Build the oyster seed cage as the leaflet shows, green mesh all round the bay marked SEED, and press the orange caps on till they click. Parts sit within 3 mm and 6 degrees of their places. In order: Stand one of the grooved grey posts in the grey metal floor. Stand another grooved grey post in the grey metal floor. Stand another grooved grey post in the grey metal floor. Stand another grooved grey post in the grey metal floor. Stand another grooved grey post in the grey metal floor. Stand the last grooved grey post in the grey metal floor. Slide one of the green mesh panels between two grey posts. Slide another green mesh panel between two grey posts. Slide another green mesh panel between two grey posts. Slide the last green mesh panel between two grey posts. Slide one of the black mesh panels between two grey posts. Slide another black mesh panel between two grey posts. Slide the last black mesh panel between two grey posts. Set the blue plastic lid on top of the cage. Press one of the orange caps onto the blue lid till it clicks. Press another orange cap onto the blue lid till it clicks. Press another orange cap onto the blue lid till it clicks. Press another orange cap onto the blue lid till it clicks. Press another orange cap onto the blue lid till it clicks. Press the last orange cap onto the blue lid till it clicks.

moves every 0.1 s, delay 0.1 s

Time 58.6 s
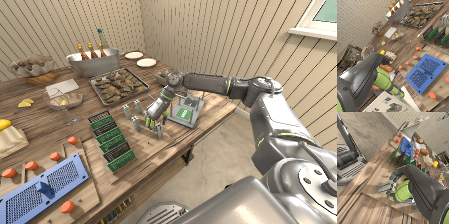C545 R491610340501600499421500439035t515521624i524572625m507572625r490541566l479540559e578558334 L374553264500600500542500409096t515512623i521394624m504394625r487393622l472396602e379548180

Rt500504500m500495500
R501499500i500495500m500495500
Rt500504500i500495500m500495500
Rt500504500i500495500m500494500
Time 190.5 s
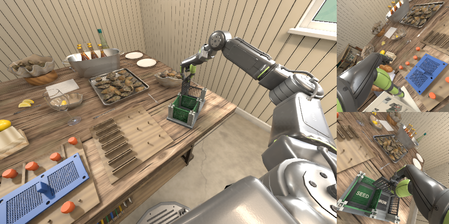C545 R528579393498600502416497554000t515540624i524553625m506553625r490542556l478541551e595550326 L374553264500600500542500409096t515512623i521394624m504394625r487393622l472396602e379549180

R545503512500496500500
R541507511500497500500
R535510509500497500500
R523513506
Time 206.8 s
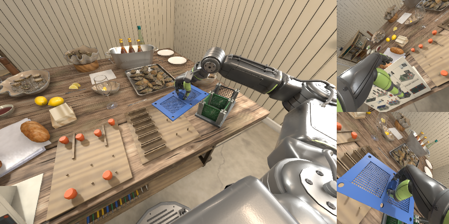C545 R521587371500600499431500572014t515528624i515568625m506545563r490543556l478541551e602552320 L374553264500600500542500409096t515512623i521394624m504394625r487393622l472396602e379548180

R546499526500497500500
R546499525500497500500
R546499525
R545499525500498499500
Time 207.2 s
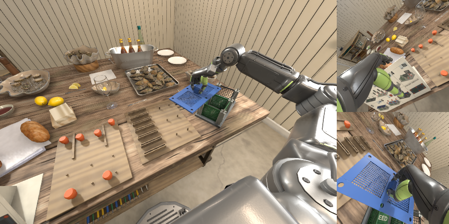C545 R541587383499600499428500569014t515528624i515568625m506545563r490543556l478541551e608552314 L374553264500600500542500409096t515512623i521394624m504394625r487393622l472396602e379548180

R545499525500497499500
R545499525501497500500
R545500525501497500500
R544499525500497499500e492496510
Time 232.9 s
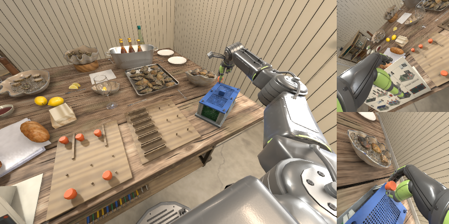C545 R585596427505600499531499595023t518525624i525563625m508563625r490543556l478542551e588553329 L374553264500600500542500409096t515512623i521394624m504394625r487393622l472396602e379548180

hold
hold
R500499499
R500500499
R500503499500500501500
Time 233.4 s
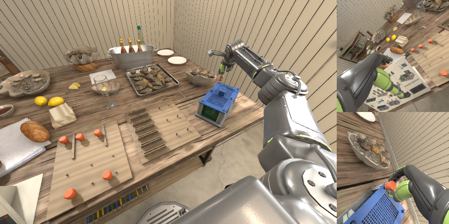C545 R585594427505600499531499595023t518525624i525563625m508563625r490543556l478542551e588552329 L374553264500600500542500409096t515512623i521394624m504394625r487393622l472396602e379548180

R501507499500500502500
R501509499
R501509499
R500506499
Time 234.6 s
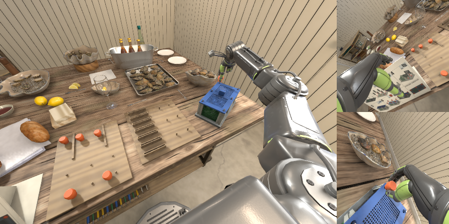C545 R585594427504600499531500595023t518525624i525563625m508563625r490543556l478542551e589552329 L374553264500600500542500409096t515512623i521394624m504394625r487393622l472396602e379548180

Rt501534487i496486495
hold
R501500499
R502503500
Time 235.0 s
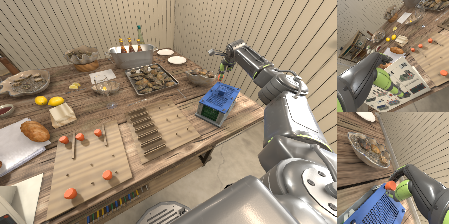C545 R585594427504600499531500595024t517525624i524563625m508563625r490543556l478542551e589552329 L374553264500600500542500409096t515512623i521394624m504394625r487393622l472396602e379548180

R503506501
R501509500
R500511499
R501507499
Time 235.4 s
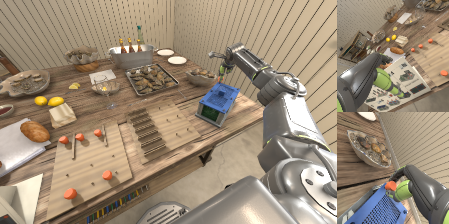C545 R586597427504600499531500595024t517525624i524563625m508563625r490543556l478542551e588553329 L374553264500600500542500409096t515512623i521394624m504394625r487393622l472396602e379548180

hold
hold
hold
hold
R500505499t502540483i497483494m498480490
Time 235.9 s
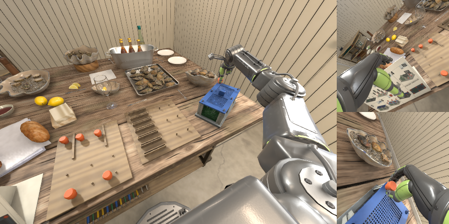C545 R586599427504600499531500595024t517525624i524563625m508563625r490543556l478542551e588554329 L374553264500600500542500409096t515512623i521394624m504394625r487393622l472396602e379548180

R500510499t502541482i497482493m498479490
R500514499
R500519499
R499519499t504541481i497481492m494480491
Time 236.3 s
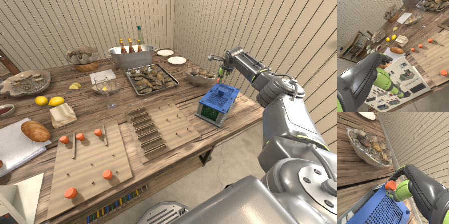C545 R587600428503600501531498595024t516525624i524563625m512563624r490543556l478542551e589555330 L374553264500600500542500409096t515512623i521394624m504394625r487393622l472396602e379548181

Rt504541482
R500518500
hold
R501516500
R501508500
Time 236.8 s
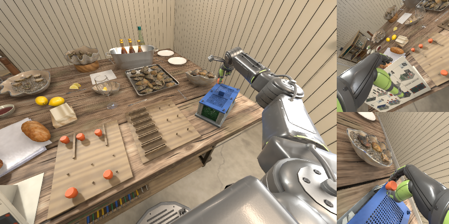C544 R586600429503600501531498595023t515525624i524563625m509564624r490543556l478542551e589556331 L374553264500600500542500409096t515512623i521394624m504394625r487393622l472396602e379548181

R501499500t503531489i497486495m497484494
R501497500t501511498i499495499m499494499
R500496499t500499500i500501500m500501500
R500495499t500497500i500503500m501503500
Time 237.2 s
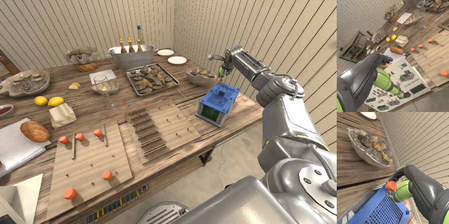C545 R586599427504600499531500595025t515524624i524564625m508564625r490543556l478542551e588555329 L374553264500600500542500409096t515512623i521394624m504394625r487393622l472396602e379548180

R500493499t500496499i500505500m501505499
R500486499t500495499i500508500m499508499r500498503l500498504
R499480498t500497500m498506500r500497504l500499503
R494476496500499500500t500500501i499504500r500498506l501498506
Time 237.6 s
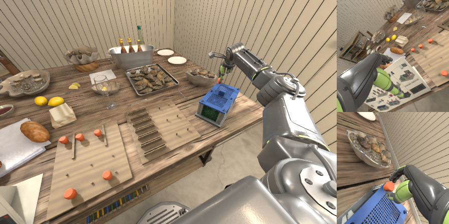C545 R586595427504600499531500595037t515519624i524571625m508571624r490542558l478541553e588554329 L374553264500600500542500409096t515512623i521394624m504394625r487393622l472396602e379548180

R488477493500497500500l501500503
R476485487500494500500r500500503l500500503e510494494 Le501500500
R464494481500492500500i500501500m499501500r500500502l500500502e514497492
R456498478500491501500r500500502
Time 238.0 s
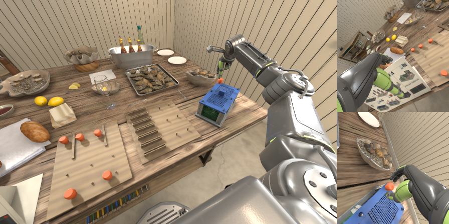C545 R578588423504600500525499597038t515520625i524573625m507573625r490540563l478540557e591551328 L374553264500600500542500409096t515512623i521394624m504394625r487393622l472396602e379548180

R453499477499490501500r500500502
R451499476499490501500r500500502l500500501
R452499476500490501500t500499499
R452499476500489500500
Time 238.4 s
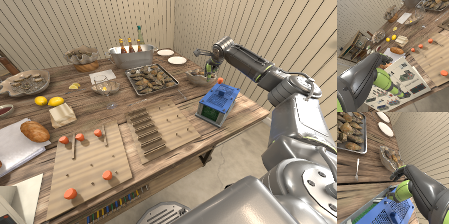C545 R557588413503600500510500599039t515520625i524574625m506574625r490540565l478540559e594552326 L374553264500600500542500409096t515512623i521394624m504394625r487393622l472396602e379548180

R451499476499489500500t500499500i500501500m500501500l501499501
R451499476499489501500e493497505
R452499476500490501500
R452498476500490501500
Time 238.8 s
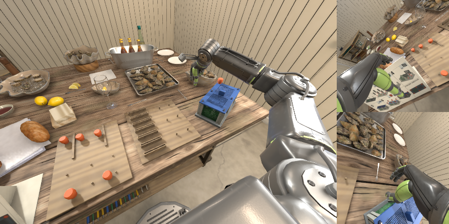C545 R536588403503600500493500600041t515519624i524575625m506575625r490540566l479539560e592552327 L374553264500600500542500409096t515512623i521394624m504394625r487393622l472396602e379548180

R451499476499489501500t500499500
R452499476499489500500
R452500476500489500500i500501500m500501500
R452499476500490501500
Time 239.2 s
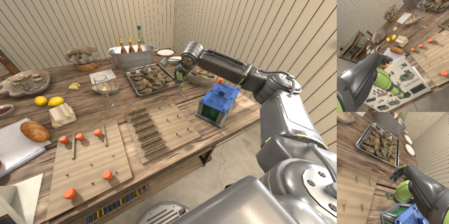C545 R514588392503600500477501597041t515518624i524575625m506575625r490540566l479539560e585552331 L374553264500600500542500409096t515512623i521394624m504394625r487393622l472396602e379548180

R452499476500490501500e476498510
R452499476500489501500
R452499476500489501500t500499500
R453499476500490500500
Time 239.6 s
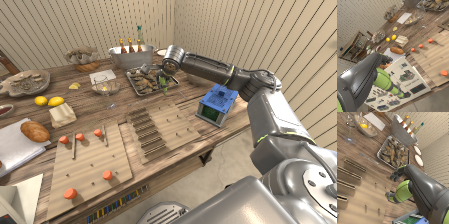C545 R492588382502600500462500592043t515518624i524576625m506576625r490540566l479539560e575552336 L374553264500600500542500409096t515512623i521394624m504394625r487393622l472396602e379548180

R453499476500490500500i500501500m500501500
R453499476500490501500e466497506
R453499476500489501500
R453498476500489501500
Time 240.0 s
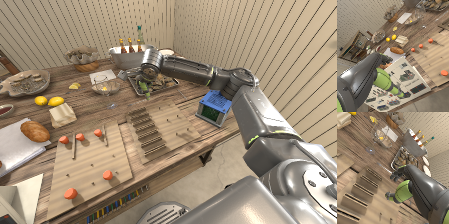C545 R471588371501600501448500585044t515517624i524576625m506577625r490540566l479539560e560553339 L374553264500600500542500409096t515512623i521394624m504394625r487393622l472396602e379548180

R453499476500490500500t500499500
R453499476500490500500
R453499476500489501500i500501500m500501500e461496497
R453499476500489501500
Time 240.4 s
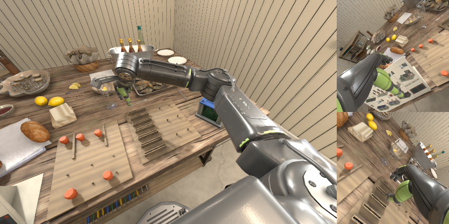C545 R450588361501600500435501576045t515517624i524577625m506577625r490540566l479539560e543552339 L374553264500600500542500409096t515512623i521394624m504394625r487393622l472396602e379548180

R454498476500490501500t500499500
R454499476500490501500
R456503477500490501500
R460509479500491501500
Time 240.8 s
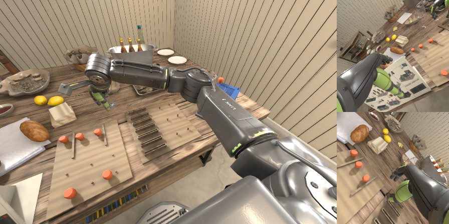C545 R429587350501600500423501564046t515516624i524577625m506578625r490540566l479539560e525550335 L374552264500600500542500409096t515512623i521394624m504394625r487393622l472396602e379548181

R465516482500492501500
R474525487500494501500e478509488
R483530491501496501500e484508491
R491532495e490508494
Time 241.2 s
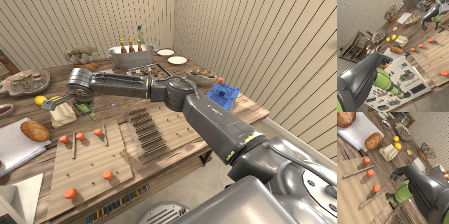C545 R415597344500600500417500556046t515516624i524577625m506578625r490540566l479539560e512555329 L374553264500600500542500409096t515512623i521394624m504394625r487393622l472396602e379549181

R497531497500499500500e494511496
R500526498e497513497
R501520500e499510498
R501510500
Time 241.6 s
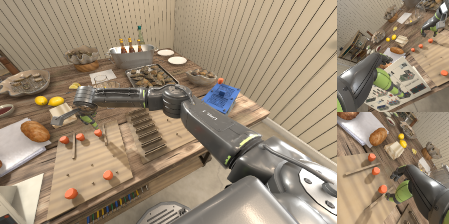C545 R412610342500600500416500554046t515516624i524577625m506578625r490540566l479539560e510559327 L374553264500600500542500409096t515512623i521394624m504394625r487393622l472396602e379548180

hold
hold
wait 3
R502498500
R503498501
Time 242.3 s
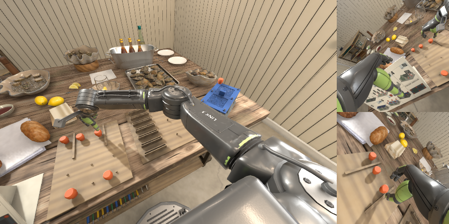C545 R412612342500600500416500555046t515516624i524577625m506578625r490540566l479539560e509560327 L374553264500600500542500409096t515512623i521394624m504394625r487393622l472396602e379548180

hold
hold
hold
R501505498
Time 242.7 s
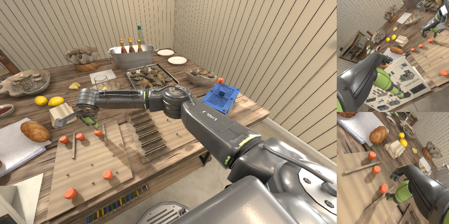C545 R413612343500600500416500555046t515516624i524577625m506578625r490540566l479539560e510560327 L374553264500600500542500409096t515512623i521394624m504394625r487393622l472396602e379548180

R501513498
R501519498
R502522498t500505500i500495500m500495500
R502520498
